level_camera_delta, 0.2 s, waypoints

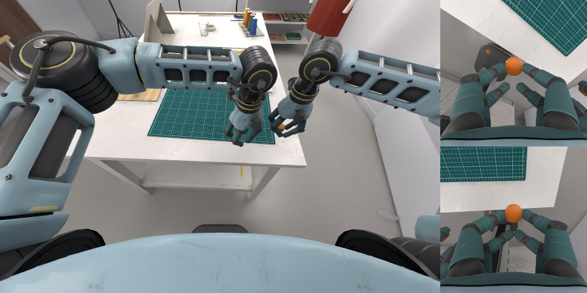R 204 381 306, 0 100 0, 100 0 -9, 23, tips 19 -19 131, 19 19 131, -19 8 127, -19 -8 127. L 68 382 277, 0 100 1, 87 0 49, 24, tips 18 20 131, 19 -20 131, -19 -14 129, -19 13 129. Base. Head 0 57. Camera 557, 0 84 54, 100 0 0

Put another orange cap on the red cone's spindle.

R499500500500500500485t500509497i500485494m500499499r500500500 L499500500500500500485t500496499i500507498m500500500r500500500 B506454520
